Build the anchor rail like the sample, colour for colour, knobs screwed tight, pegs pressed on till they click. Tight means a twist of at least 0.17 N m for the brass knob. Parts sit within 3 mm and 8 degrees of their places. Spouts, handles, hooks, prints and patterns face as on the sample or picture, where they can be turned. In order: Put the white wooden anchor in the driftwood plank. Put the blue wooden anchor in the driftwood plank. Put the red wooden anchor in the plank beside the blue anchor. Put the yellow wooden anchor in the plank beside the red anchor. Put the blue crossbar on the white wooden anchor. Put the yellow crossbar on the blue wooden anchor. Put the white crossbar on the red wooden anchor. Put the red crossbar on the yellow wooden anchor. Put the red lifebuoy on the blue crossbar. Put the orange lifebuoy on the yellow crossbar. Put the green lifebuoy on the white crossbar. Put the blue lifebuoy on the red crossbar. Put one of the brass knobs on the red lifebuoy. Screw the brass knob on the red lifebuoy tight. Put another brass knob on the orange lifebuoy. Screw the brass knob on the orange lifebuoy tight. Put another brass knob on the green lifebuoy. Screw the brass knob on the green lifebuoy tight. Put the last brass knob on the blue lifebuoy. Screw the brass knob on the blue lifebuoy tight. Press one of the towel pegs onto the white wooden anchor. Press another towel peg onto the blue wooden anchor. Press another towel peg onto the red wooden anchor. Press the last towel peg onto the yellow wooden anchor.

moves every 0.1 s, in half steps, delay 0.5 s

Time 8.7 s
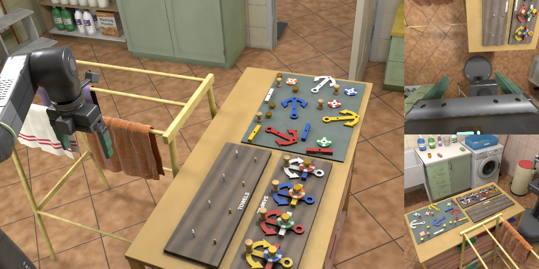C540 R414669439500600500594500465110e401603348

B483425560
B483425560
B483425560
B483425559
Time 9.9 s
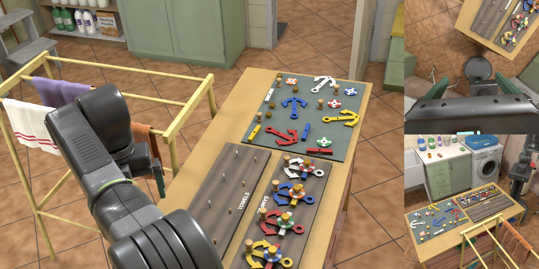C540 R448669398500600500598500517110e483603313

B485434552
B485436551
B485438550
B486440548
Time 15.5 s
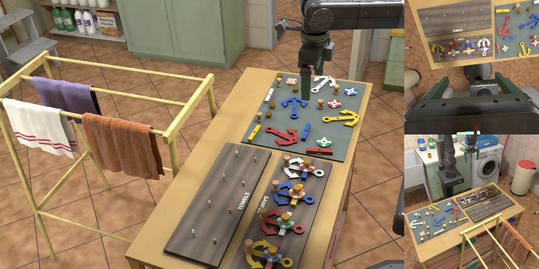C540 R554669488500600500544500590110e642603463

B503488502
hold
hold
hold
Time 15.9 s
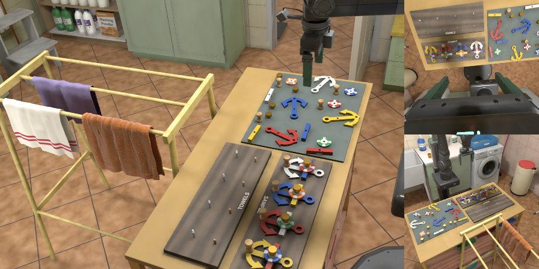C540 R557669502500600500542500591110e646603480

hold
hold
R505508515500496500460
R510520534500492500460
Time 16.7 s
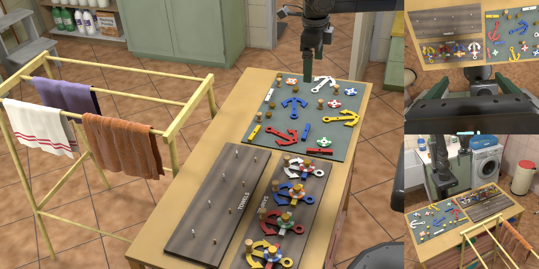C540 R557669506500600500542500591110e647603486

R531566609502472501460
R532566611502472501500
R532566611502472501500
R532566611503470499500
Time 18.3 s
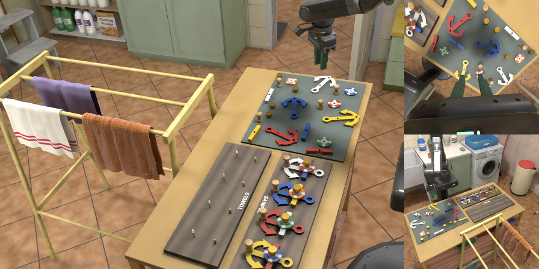C540 R582720591500600499467501594030e621612519

R529568606502472501500
R527574601502472501500
R522582586502476501500
R519586567502482501500
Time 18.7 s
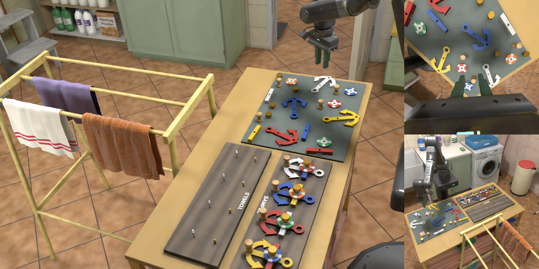C540 R589735614500600499447501585030e616624539

R511576539503490499500
R504558517503496499500
R499534502
R501518498
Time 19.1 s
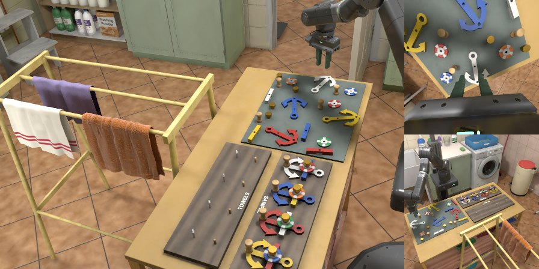C540 R596751637500600499431501572030e614640559

R501506498
R501502498
R499500497
R499500497
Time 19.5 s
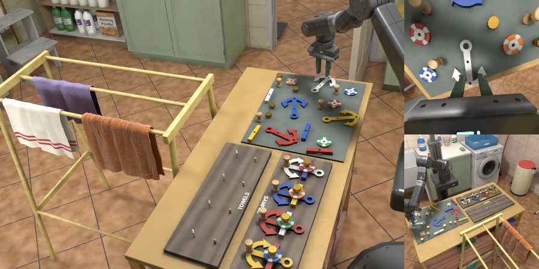C540 R598766644500600500426501567030e613653569

hold
hold
hold
hold
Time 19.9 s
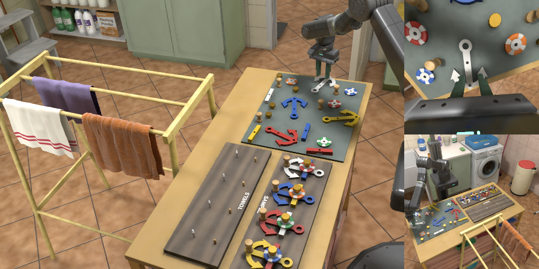C540 R598768644500600500426500567030e613655570

hold
R502496494
hold
R501496496
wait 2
R499502487
R497510475
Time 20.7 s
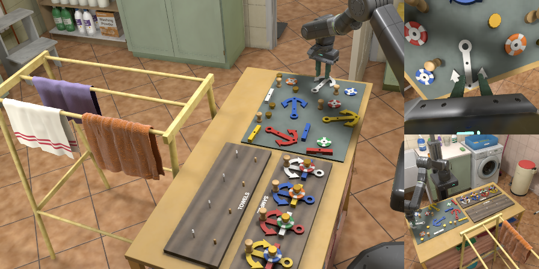C540 R598768644500600500426500567030e613655570

R494522476
R497532486
R501534492
R501524496
R501512496
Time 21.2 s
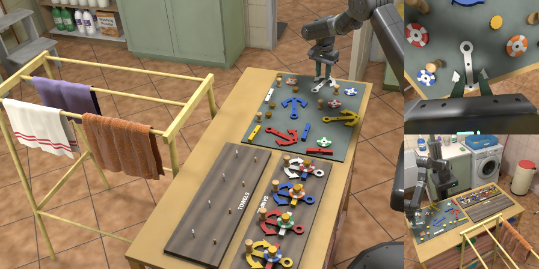C540 R598768643500600500426500568030e613654570

hold
hold
R501498498500500500480
hold
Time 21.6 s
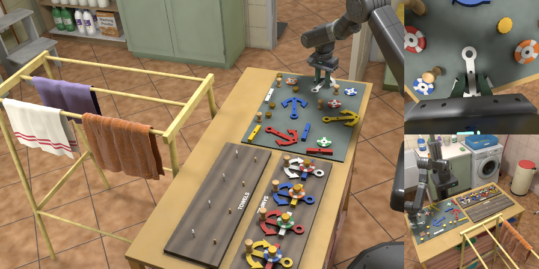C540 R597775640500600500426500567030e611656570

hold
hold
hold
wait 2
R501498498500500500493
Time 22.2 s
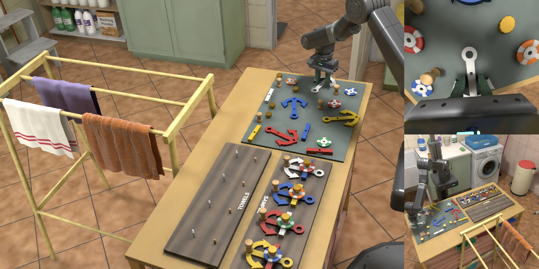C540 R597776640500600500426500568030e611657571

R501498498500500500504
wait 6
R501482496
R501462496
R501436498
R498422493
R486422475500504500500
R470438452500508500500
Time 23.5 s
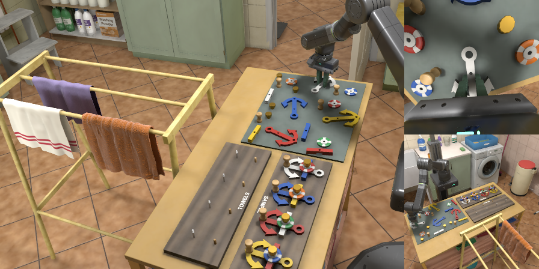C540 R597776640500600500426500567017e611657571

R449458422500514500500
R435476402500518500500
R431490391500520500500
R430496389500520500500
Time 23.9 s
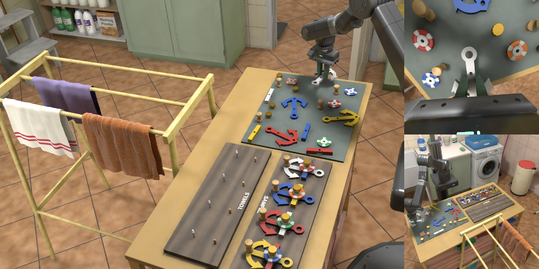C540 R597764640500600500426500568017e613650567

R430498389499520502500
R428498388499520502500
R428498388498520499500
R428498388498520499500
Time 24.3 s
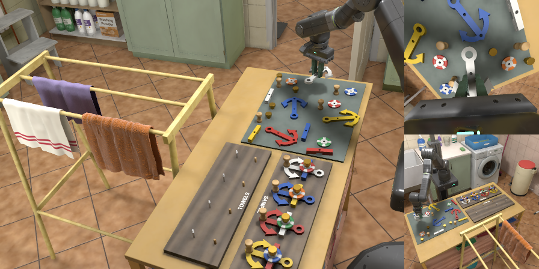C540 R586755625500600500433500574017e609639555

R430498389499520502500
R430496387499520502500
R430498389500520500500
R427498390500520500500
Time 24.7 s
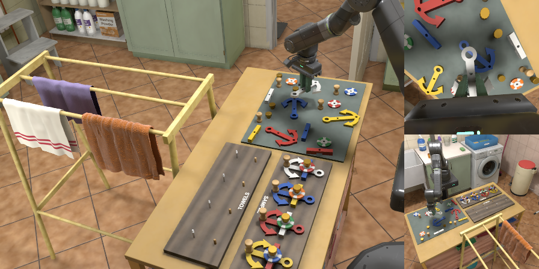C540 R570755602500600501445499584017e601632541

R430498389499520502500
R430498389499520502500
R429498391497520501500
R427500390498520499500
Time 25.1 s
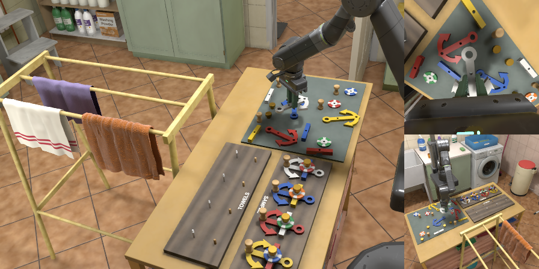C540 R554754578500600500458500591017e594629528

R429500391500520500500
R429498391499520502500
R429498391499522502500
R429498391500522500500
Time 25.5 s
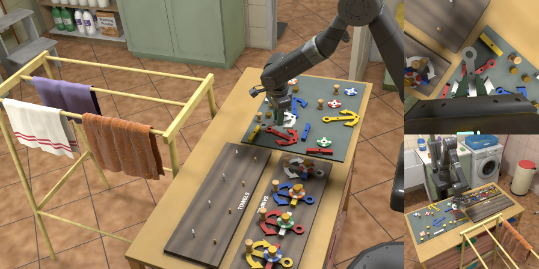C540 R538754554500600501473499596017e587628514

R429498391498520499500
R431498391497520501500
R431498391499520502500
R431498391499520502500
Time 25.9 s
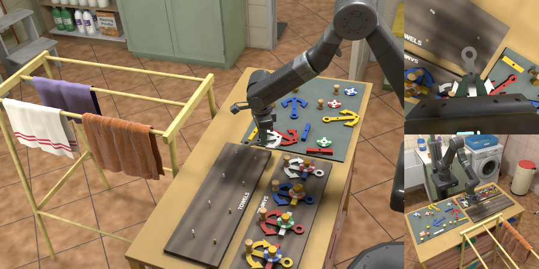C540 R522754531500600501487500599017e580630501

R429498391499520502500
R428498392499520502500
R430500393500520500500
R431500391498520499500
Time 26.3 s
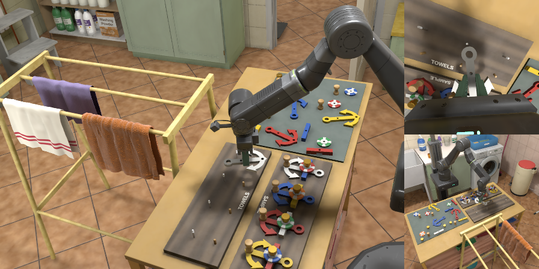C540 R506754507501600500503500600017e573635489

R431498391497520501500
R432500394499520502500
R437508402499518502500
R445518416499514502500
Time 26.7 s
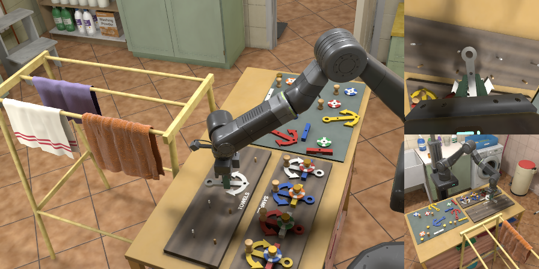C540 R490754484500600501519499598017e566644476

R465528446499510502500
R484534474
R497524492
R501512498
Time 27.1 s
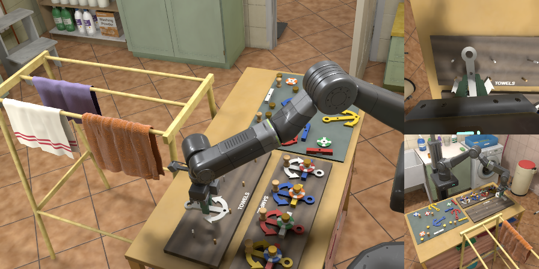C540 R474755460501600500533499594017e558658464

R502504501
hold
hold
hold
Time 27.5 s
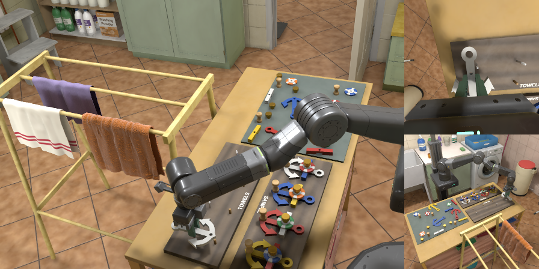C540 R465761448500600500541499591017e553674457

R504498501
hold
hold
hold
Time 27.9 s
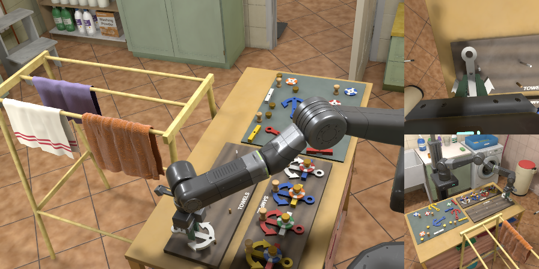C540 R465763447500600500540500591017e553675457

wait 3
R505498504500502500500
R507500505
R505500504
R504502501
R502504501
R502506501
R502506501
R504508501
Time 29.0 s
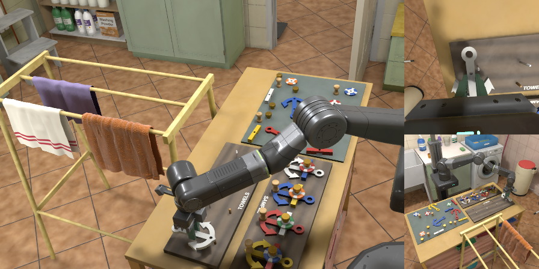C540 R465763448500600500541500591017e553674457

R504508501
R502508501
R502508501
R502508501
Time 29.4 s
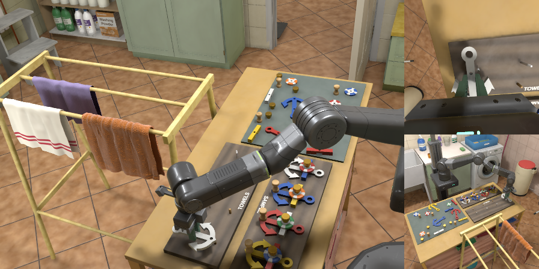C540 R465764448500600500541500591017e552675457

R504508501
R504508501
R504508501
R502508501
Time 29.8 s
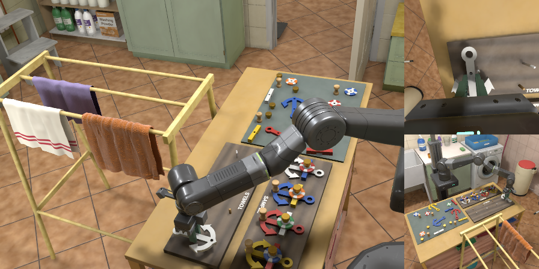C540 R465767448500600500541500591017e552676457

R502512501
R502512501
R504512501
R504510501
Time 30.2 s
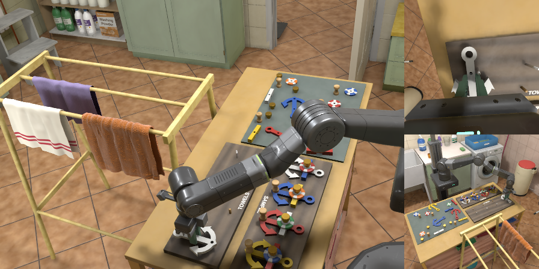C540 R465769448500600500541500591017e552677457

R504514501
R502498501
hold
hold
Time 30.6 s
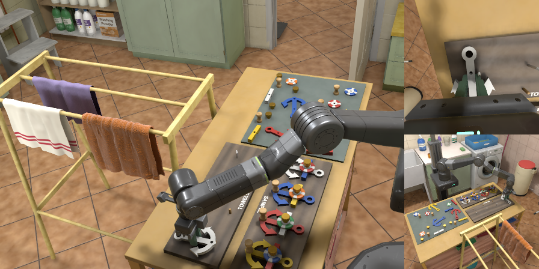C540 R465771448501600500541500591017e551679456

hold
hold
hold
R504496500
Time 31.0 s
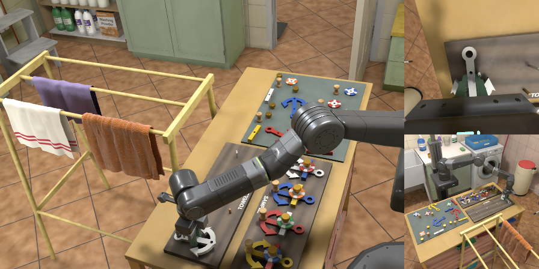C540 R465771448500600500541500591017e551679456

R506494500
hold
R504498501
R502506501
R502508501
R502510501
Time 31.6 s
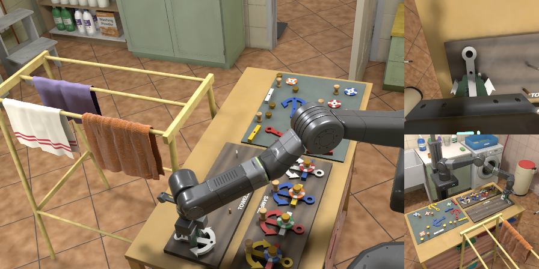C540 R465771448500600500541500591017e551678456

R502516501
R502518501500500500510
R502498501500500500509
hold
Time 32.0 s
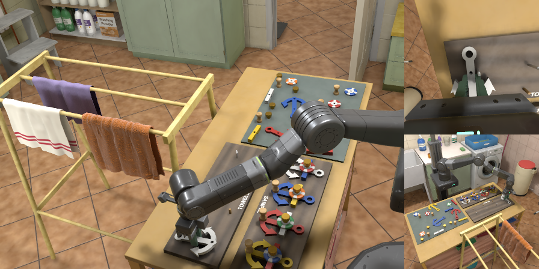C540 R465771448500600500541500591017e551678456

hold
hold
hold
hold
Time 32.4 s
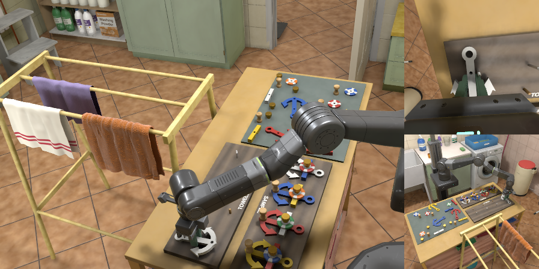C540 R465771448500600501541499591017e551679456

R502496501508500497500
R504496501514498491500
R504498500520496488500
R504496501522496487500
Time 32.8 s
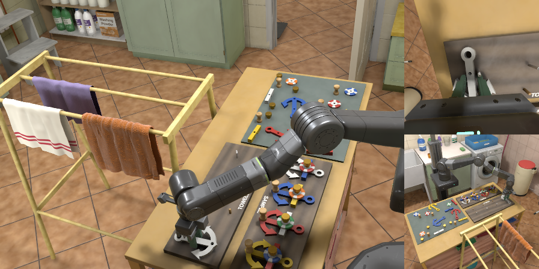C540 R465771448500600501541499591026e551678456

R504496500520498488500
R506496500516500491484
hold
R506498502503500499500
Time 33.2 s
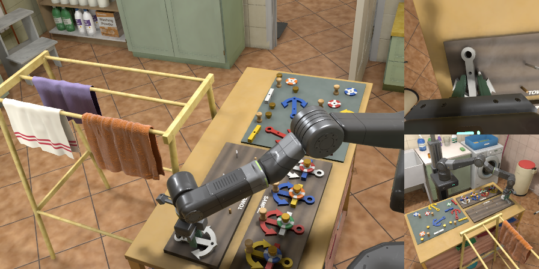C540 R465771448503600506541493591026e551682455

hold
R504498501
hold
hold
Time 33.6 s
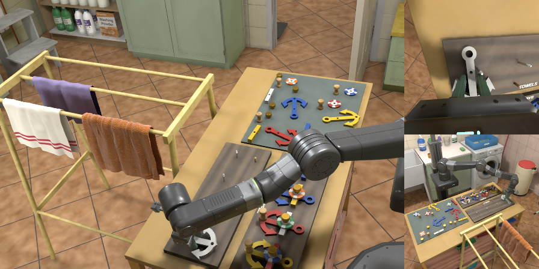C540 R466770447512597520538477590026e549697450

hold
hold
R505498504
R504498506
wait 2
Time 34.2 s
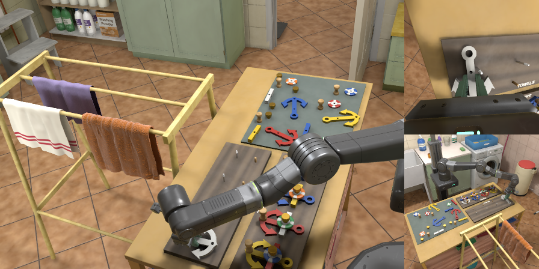C540 R466770448512597521538476589017e549698450

hold
R502494501496500505500
R504488501493500508500
R504478501489500513500
R504472501485500516500
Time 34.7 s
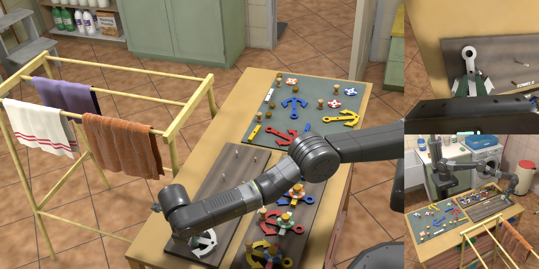C540 R466770448512597521538476589017e549697450

R504468501485502518500
R504470501485502518500
R504472501486500514500
R503476503490500509500
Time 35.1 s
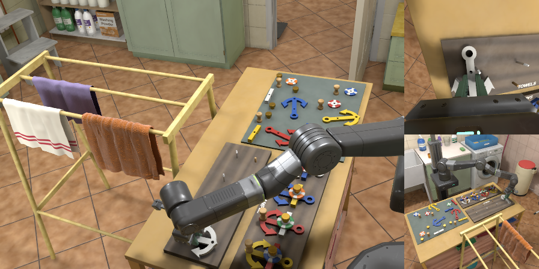C540 R466769448509598517538481590017e550691451

R505482510493502506500
R507490516
R508498518
R505504515
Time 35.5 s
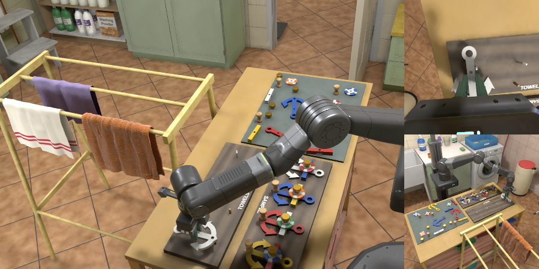C540 R466763448496600506541496591017e554673455

R505506510
R504506506
hold
R502500501
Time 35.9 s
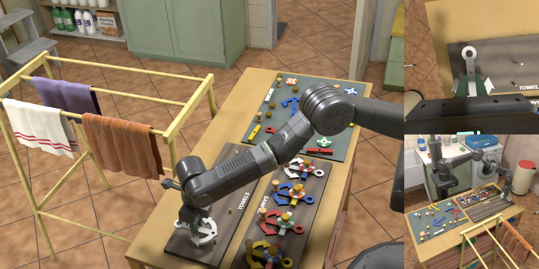C540 R467761451493600502542501591017e556666457

hold
hold
hold
R501498498499498502500
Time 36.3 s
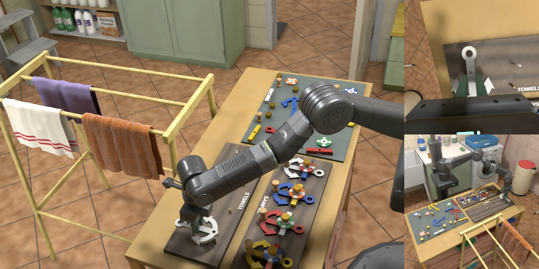C540 R467762452493600503541501591017e556665458

R501500496
R501500496499500502500
R503502499
R504504501
R504508501
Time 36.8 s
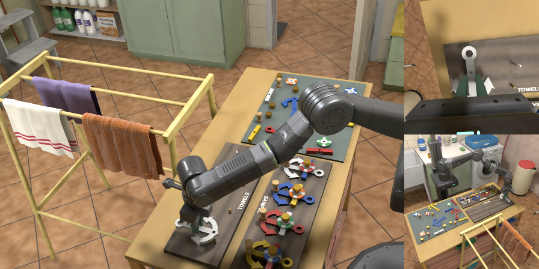C540 R467762452493600503541501591017e556666458

R502508501
R502510501
R502510501
R504510501
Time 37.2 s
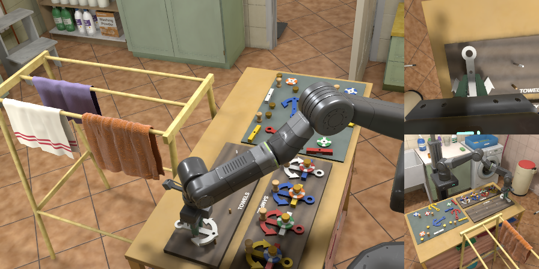C540 R467763452492600502541501591017e556666458

R504508501
R502508501
R502508501
R502510501
